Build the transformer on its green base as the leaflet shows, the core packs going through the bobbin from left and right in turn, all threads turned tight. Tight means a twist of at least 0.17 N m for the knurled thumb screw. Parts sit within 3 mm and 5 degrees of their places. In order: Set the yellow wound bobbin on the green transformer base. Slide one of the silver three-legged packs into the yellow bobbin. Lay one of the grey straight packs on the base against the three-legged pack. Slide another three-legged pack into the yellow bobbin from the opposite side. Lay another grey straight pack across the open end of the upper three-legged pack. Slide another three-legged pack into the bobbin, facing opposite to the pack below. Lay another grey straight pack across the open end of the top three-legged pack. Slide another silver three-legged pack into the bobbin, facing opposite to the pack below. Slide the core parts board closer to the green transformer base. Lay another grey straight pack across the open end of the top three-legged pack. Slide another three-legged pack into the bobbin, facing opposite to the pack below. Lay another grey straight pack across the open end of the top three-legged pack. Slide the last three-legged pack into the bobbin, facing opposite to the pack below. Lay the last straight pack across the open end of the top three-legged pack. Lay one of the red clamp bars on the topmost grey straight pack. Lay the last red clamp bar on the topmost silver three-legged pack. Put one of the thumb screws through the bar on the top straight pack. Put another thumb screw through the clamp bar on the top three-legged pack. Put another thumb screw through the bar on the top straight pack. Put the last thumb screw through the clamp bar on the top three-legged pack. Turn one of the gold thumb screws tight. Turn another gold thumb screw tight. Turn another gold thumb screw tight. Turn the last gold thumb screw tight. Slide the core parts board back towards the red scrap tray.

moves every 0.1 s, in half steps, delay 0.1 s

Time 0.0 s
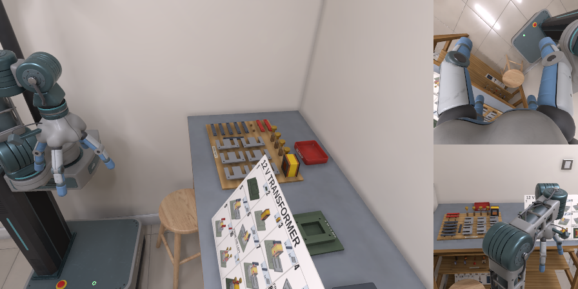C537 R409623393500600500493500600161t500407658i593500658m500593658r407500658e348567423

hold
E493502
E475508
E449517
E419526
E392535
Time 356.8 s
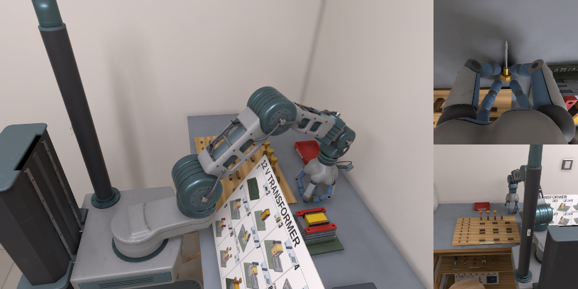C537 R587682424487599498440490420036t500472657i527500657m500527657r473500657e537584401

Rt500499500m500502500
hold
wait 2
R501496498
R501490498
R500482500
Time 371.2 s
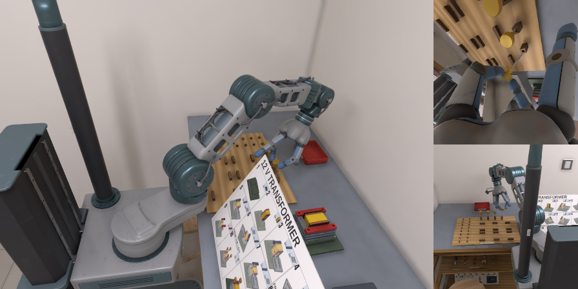C537 R558657441455585473551499414021t500481658i618500644m500521658r384500645e527585422

R500500500
hold
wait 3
R501504498
R501506498
R500506500
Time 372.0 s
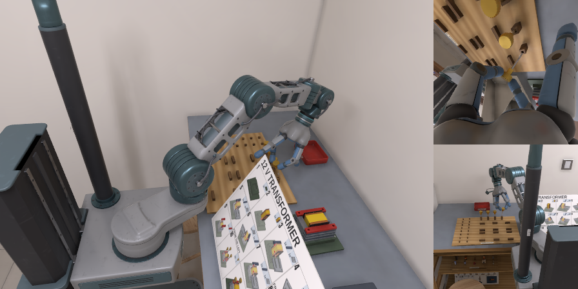C537 R558658441455585473551499414021t500481658i618500644m500521658r383500645e527585422

R500506500
R500506500
R500506500
R500504500
R500504500
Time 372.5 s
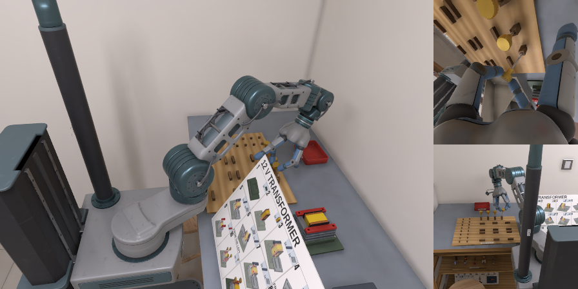C537 R558660441455585473551500414021t500481658i618500644m500521658r383500645e527585422

R502504501
R502504501
R500504500
R500500500
hold
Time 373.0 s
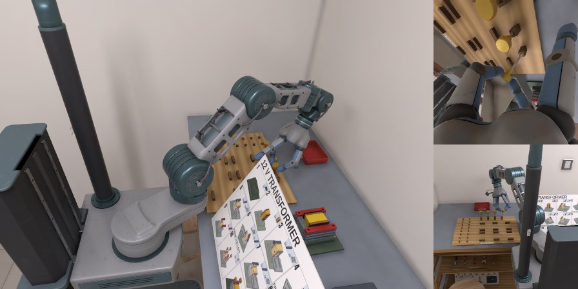C537 R558660441455585473551499414021t500481658i618500644m500520658r383500645e528586422

hold
hold
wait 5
R504500501
R506500502
R508500503
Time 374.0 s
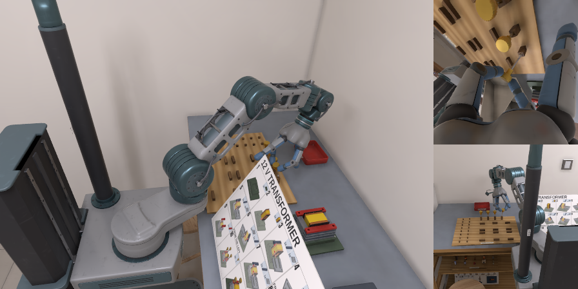C537 R559660441455585473551499414021t500481658i618500644m500520658r383500645e528586422

R507500505
R507502505
R507502505503500499500
R507502505503500497500
R507502505504500495500
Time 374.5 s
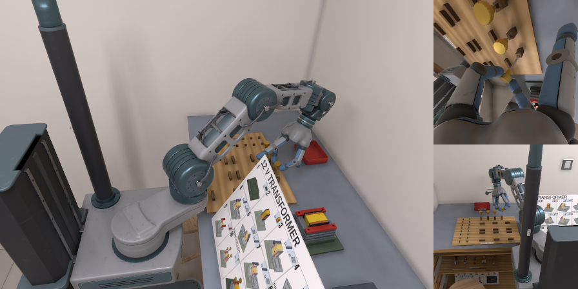C537 R561660442456586474551500414021t500481658i618500644m500520658r383500645e529587423

R507504505505500493500
R507506505505500493500
R505506504503500491500
R504506501506500489500
R503506499506500489500
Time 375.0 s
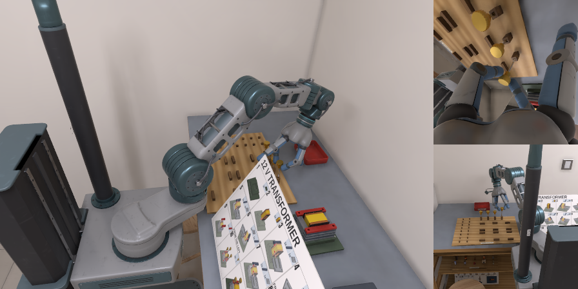C537 R562661443463590478551500414020t500481657i618500644m500520657r383500644e526585422

R499506502506498489500
R500504500505498491500
R501500498504500495500m500496498
hold
hold
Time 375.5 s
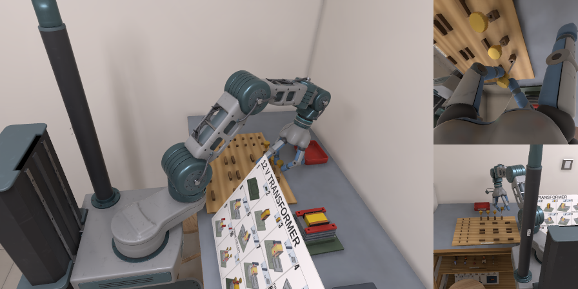C537 R562662443468593481551500414015t500483657i618500644m500517656r383500644e523581421

hold
R500498500499500502500
R500496500499500504500
R500496500495500507500m500499500
R500494500495500509500
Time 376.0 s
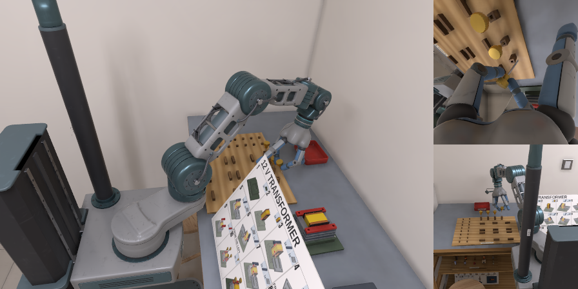C537 R562662443466592480551500414014t500483657i618500644m500516656r383500644e524582421

R503498499493500513500
R503498499493500514500
R503500499493500514500
R500502500493500513500
R500504500494500511500
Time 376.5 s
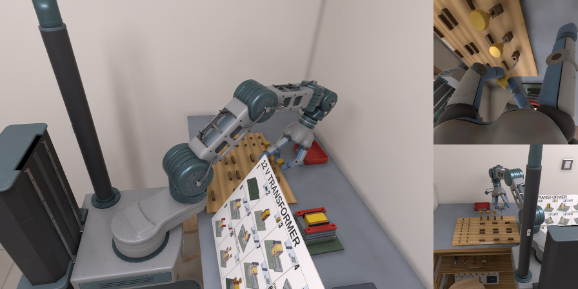C537 R563661443456586475551501414014t500483657i618500644m500516656r383500644e530589423

R500504500495500507500
hold
R500500500499500502500
hold
hold
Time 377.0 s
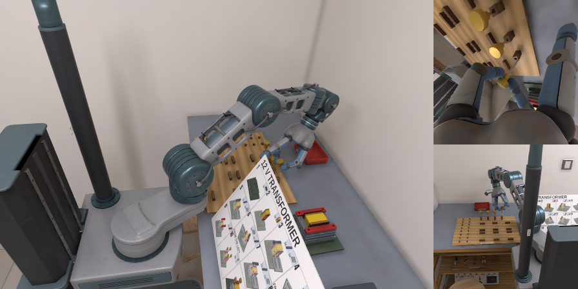C537 R562662443452583472551501414014t500483657i618500644m500516656r383500644e533593425

hold
hold
R499500497
R497500497
R495500496
R492502497
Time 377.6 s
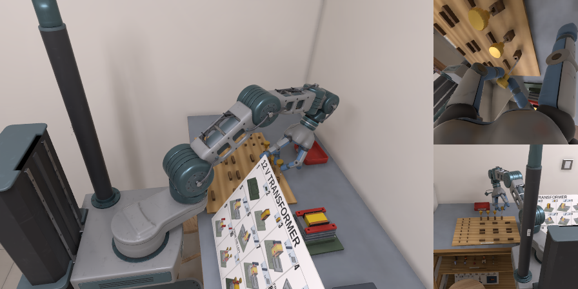C537 R562662443452583472551501414014t500483657i618500644m500516656r383500644e533593425

R492502497
R492502497
R493502495
R495502496
R494500498
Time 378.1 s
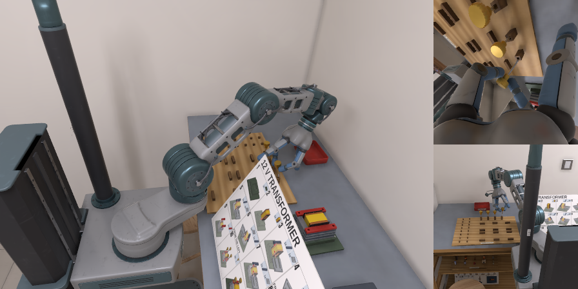C537 R560663442452583472551501414014t500483657i618500644m500516656r383500644e531591424

hold
hold
hold
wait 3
R500502500
hold
